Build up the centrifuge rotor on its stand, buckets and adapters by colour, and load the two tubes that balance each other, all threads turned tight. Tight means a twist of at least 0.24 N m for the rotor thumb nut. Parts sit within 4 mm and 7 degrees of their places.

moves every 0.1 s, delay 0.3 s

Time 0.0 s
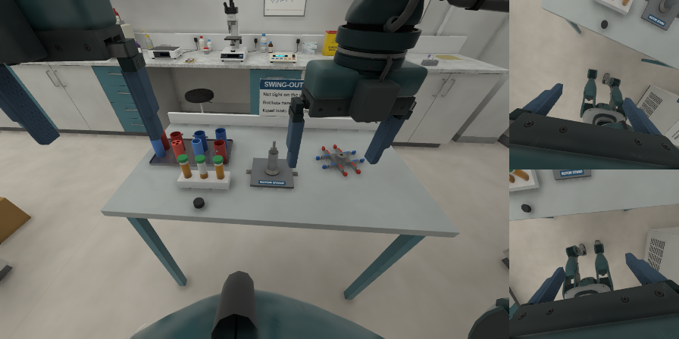C543 R528547303500600500600500506110e601504288 L456532296500600500600500506110e392491260

hold
B503501499
B512503496
B525505493
B538507489
B548509486
B556511483
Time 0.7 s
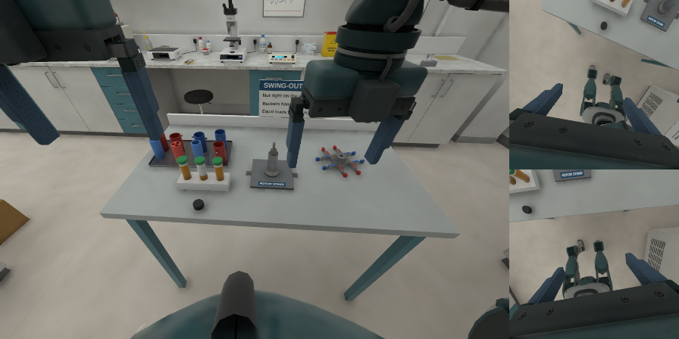C542 R528547304500600500600500506110e601504288 L456532296500600500600500506110e392491259

B561512481
B564512480
B566513480
B564512481
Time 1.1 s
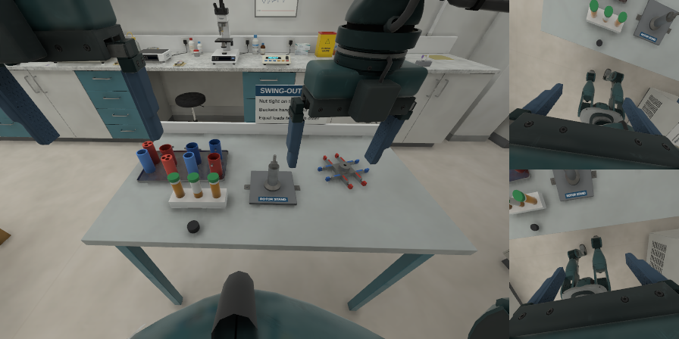C542 R528547303500600500600500506110e602504285 L456532296500600500600500506110e392491256

B559511482
B553510484
B544509487
B533507490
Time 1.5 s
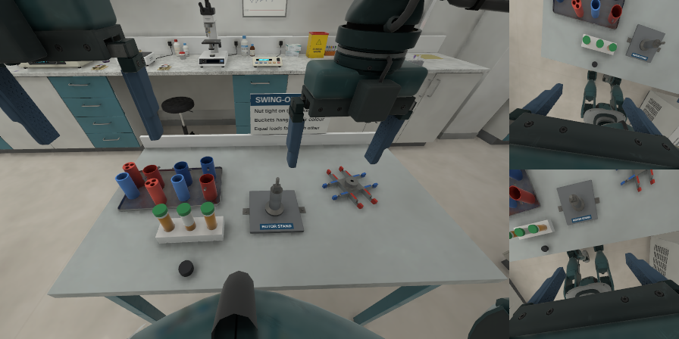C543 R528547303500600500600500506110e602504285 L456532296500600500600500506110e392491256

B521504493
hold
hold
hold
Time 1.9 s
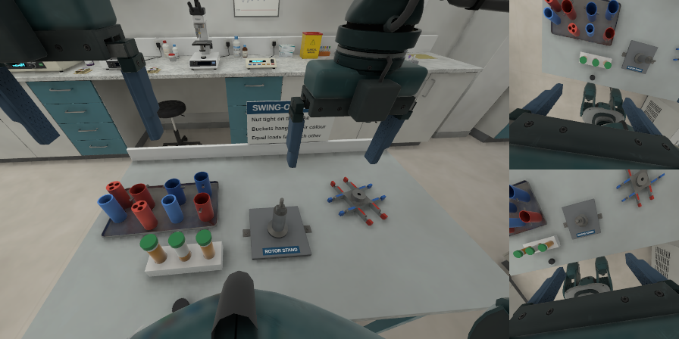C543 R528547303500600500600500506110e601504287 L456532296500600500600500506110e392491259

hold
hold
hold
hold
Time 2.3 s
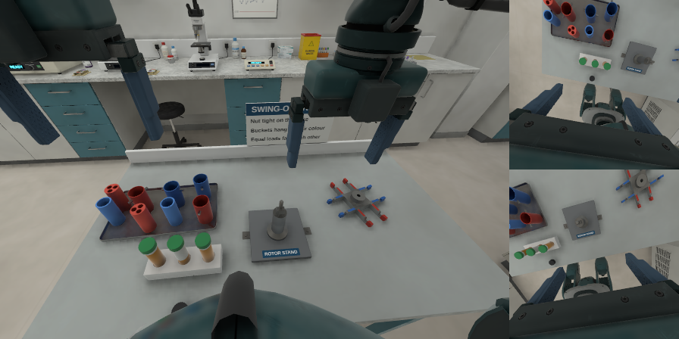C542 R528547304500600500600500506110e601504288 L456532296500600500600500506110e392491260

hold
R506506505500508500460 L496505511500499500460
R513514511500519500460 L491512524500497500460
R523525519500532500460 L485523541500494500460
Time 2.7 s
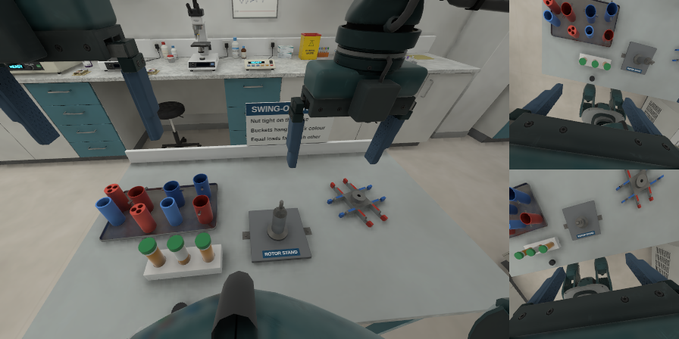C543 R528547303500600500600500506110e601504288 L456532296500600500600500506110e392491260

R529532525500541500464e521516490 L481531554500493500460e502514520
R533537527500547500500e522517489 L478536562500492500500e505515523
R534538528500548500500e520518489 L478537563500492500500e508516526
R534539527500548500500e517519491 L478538561501492500500e510517528
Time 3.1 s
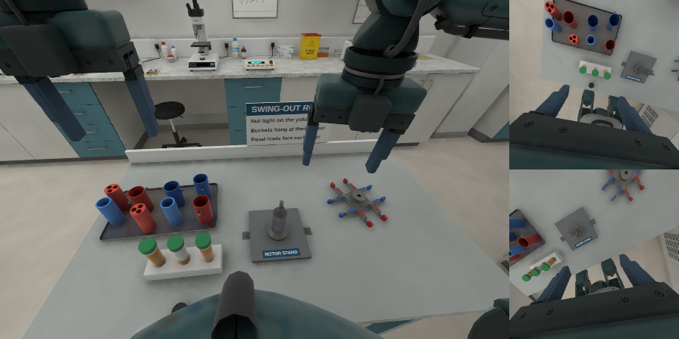C543 R535554309500600500596500473085e605507286 L452539308500600500599500512083e391494264

R534540528500548500500e515520493 L479539557501492501500
R534540528500548500500e512518494 L484538542501494501500
R534539528500548500500e510516495 L491538525
R533538527501548500500e507515497 L496536511501499500500
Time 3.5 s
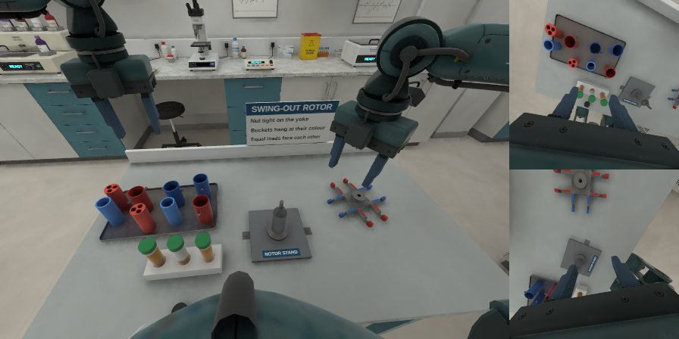C543 R547568319500600500564500423062e613514282 L444552330501600499598500522057e394501274

R533538527501548500500e505514499 L499533504
R534539528500548500500e502515503 L500525500
R534539529500548500500e500513505 L501515500
R534539528500548499500 L501507500
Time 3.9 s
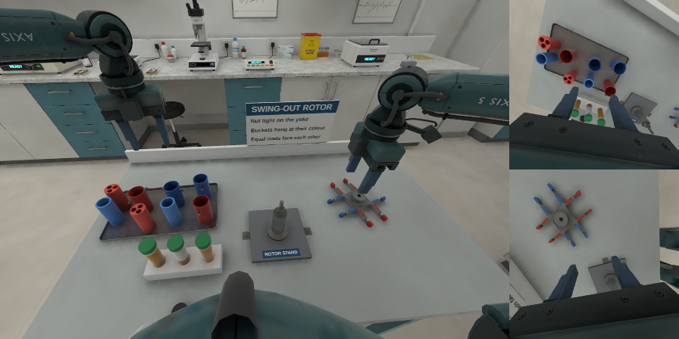C543 R562585331500600500500500400062e617522280 L439568343500600499596500527057e396508281

R533539527500547499500
R529537524500541500500
R523535520501534500500
R513525512501520500500
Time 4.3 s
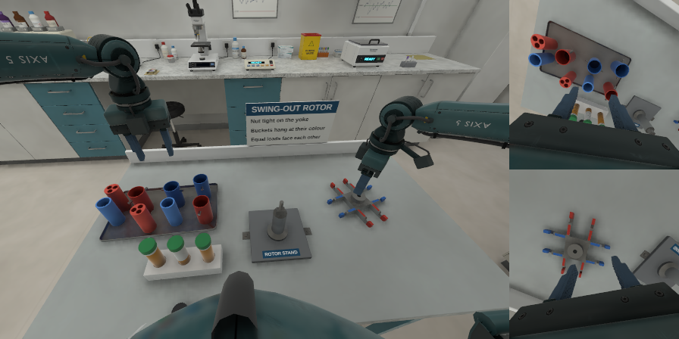C543 R578604344500600499429500429062e618528282 L440576343500600500596500527057e396510282

R505516504
R500507501
hold
R500500500500500500500
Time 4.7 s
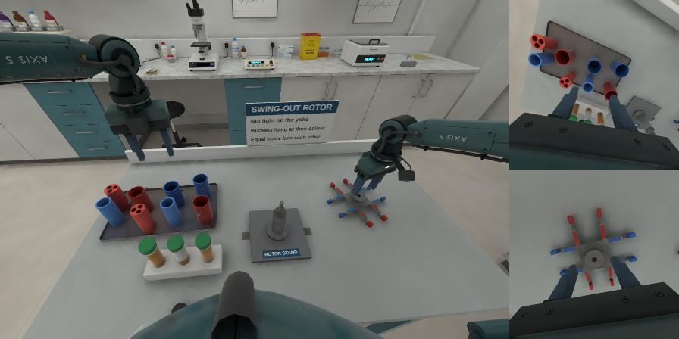C543 R586617350500600500407500464062e615534286 L440576343500600500596500527057e396510282

R500500500
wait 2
R499506501
R498512501
R499517501
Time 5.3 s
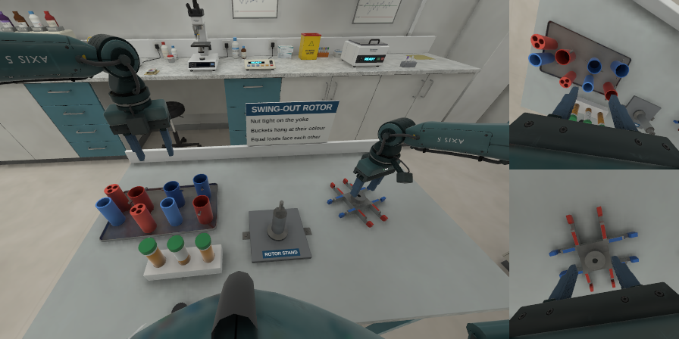C543 R586618351500600500407500464062e615534287 L440576343500600500596500527057e396510282

R500517501
R500513500
R500508500e497499503
Re498498502
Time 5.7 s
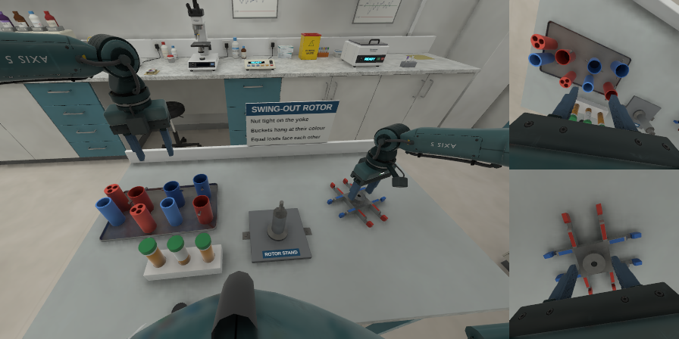C543 R586623351500600500407500463062e614536288 L440576343500600500596500527057e396510282

hold
hold
hold
R500500500500501500472
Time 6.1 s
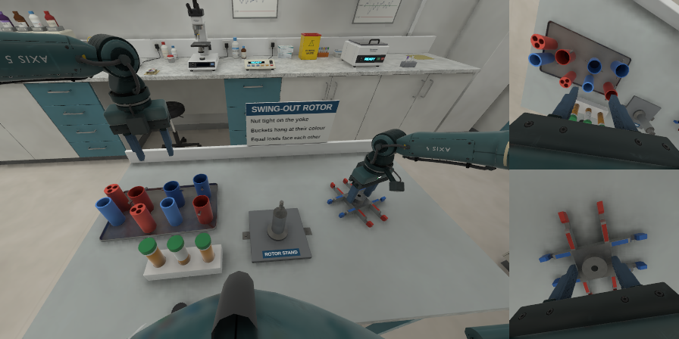C543 R586626351500600500407500463062e613537289 L440575343500600500596500527057e396510282

hold
hold
hold
hold
hold
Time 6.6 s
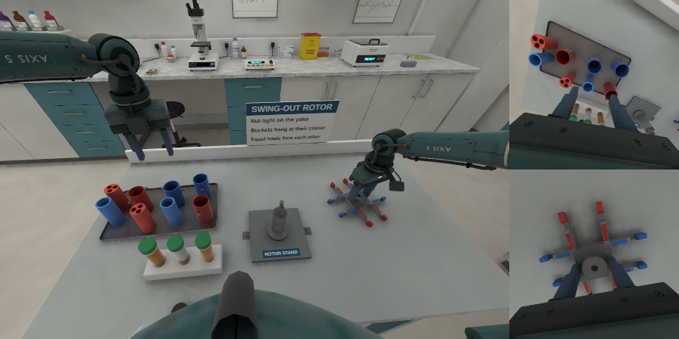C543 R586626351500600500407500464047e613537289 L440575343500600500596500527057e396510282

R500494500
R500483500500499499492
R499467500
R499452500501500500500
R496444498
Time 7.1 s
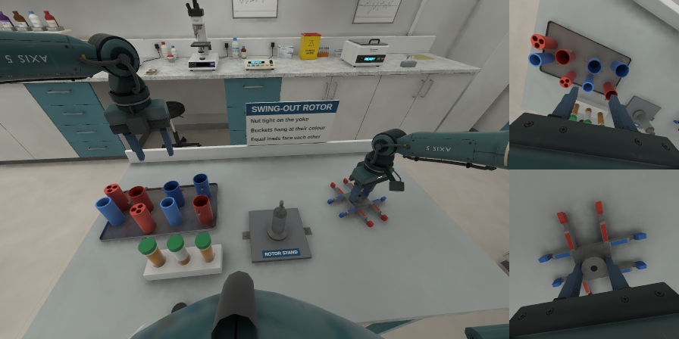C543 R586626351500600500407500464042e613537289 L440575343500600500596500527057e396510282

R490443495500502500500
R477445488499504500500e501478493
R460448480500507500500e497476496 L499500500
R447459473500509500500e494479500
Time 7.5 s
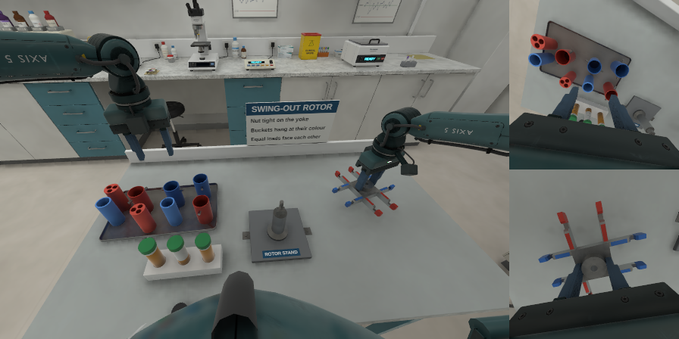C543 R585608351500600501407500464042e616530285 L440575343500600500596500527057e396510282

R442475470500510500500e489482506
R441489469499511500500e485486512
R441497469499511500500e480487516
R444499471500510501500e477487517
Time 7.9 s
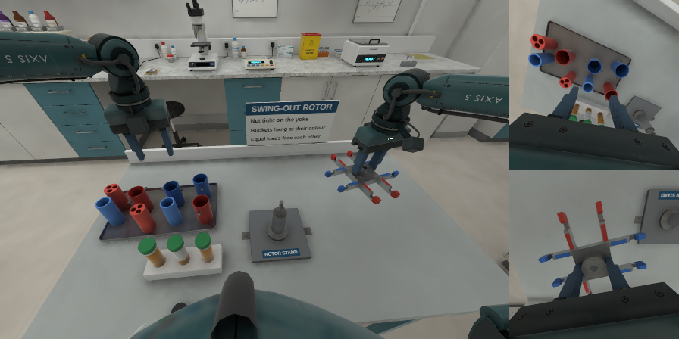C543 R571588343500600501404501473042e615521283 L440575343500600500596500527057e396510282

R454499477500508501500
R469499484500506501500
R485500492
R495500498500501500500
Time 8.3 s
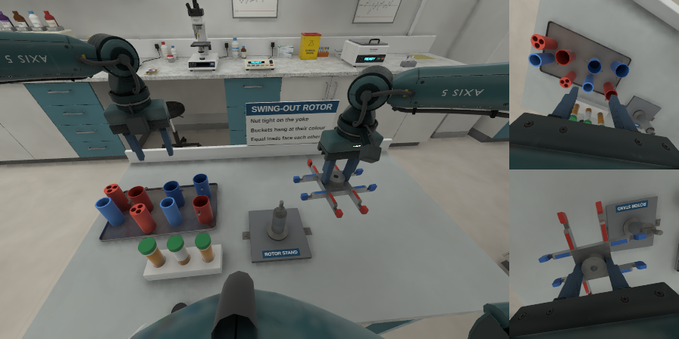C543 R547585331501600500401501488042e608516289 L440575343500600500596500527057e396510282

hold
hold
hold
hold
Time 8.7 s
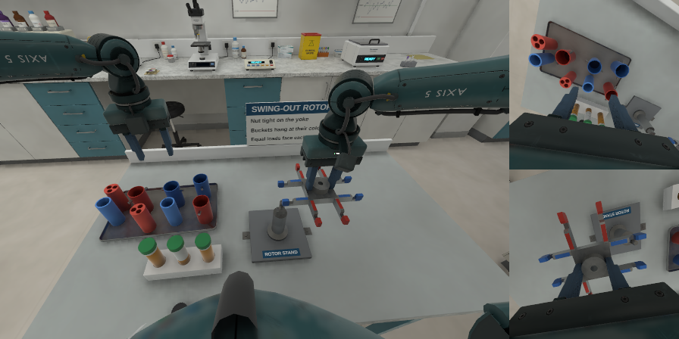C543 R538585326500600500400500493042e603514292 L440575343500600500596500527057e396510282

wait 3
R490499498
R477499496
R459499492
R450500490500501500500
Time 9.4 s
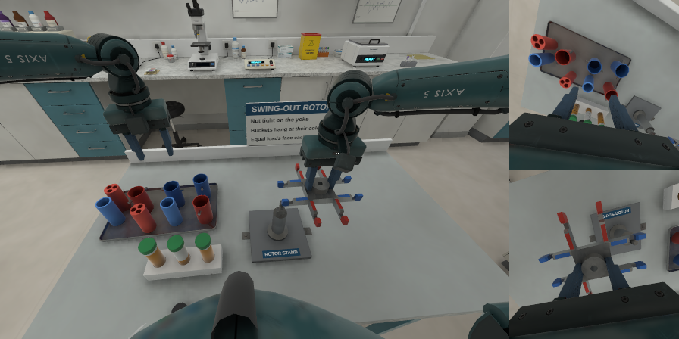C543 R538586326500600500400500493042e603514292 L440575343500600500596500527057e396510282

R458500491e466492516
R473500494
R488499498
hold
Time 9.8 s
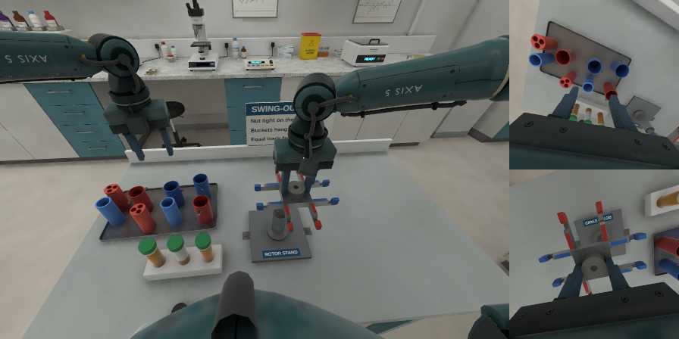C543 R523586324500600500400500494042e592512299 L440575343500600500596500527057e396510282

hold
hold
hold
hold
hold
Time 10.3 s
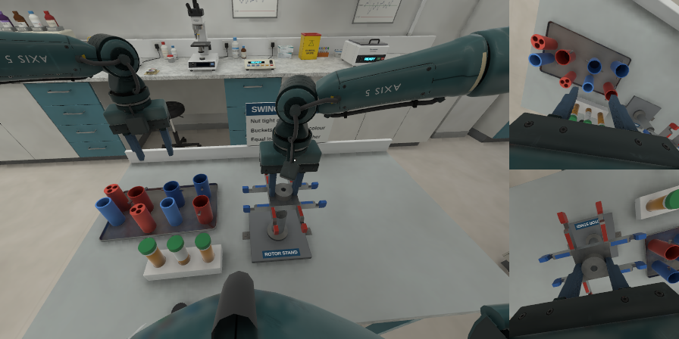C543 R516586322500600500400500494042e586511301 L440575343500600500596500527057e396510282

R500504499
R499509499
R499512499
R500511500
R500507499
hold
R500499500
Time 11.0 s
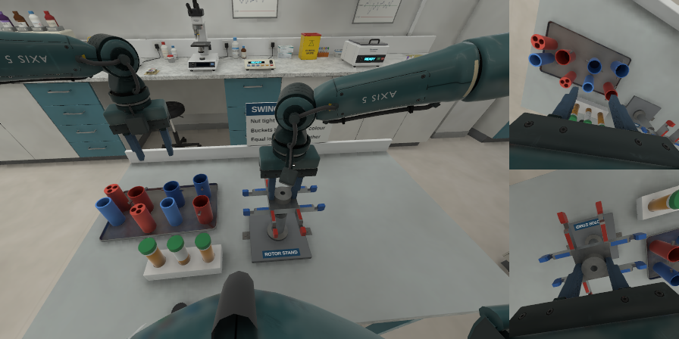C543 R516590322500600500400500494042e585512302 L440575343500600500596500527057e396510282

hold
hold
R500501500
R500503500
R500504500
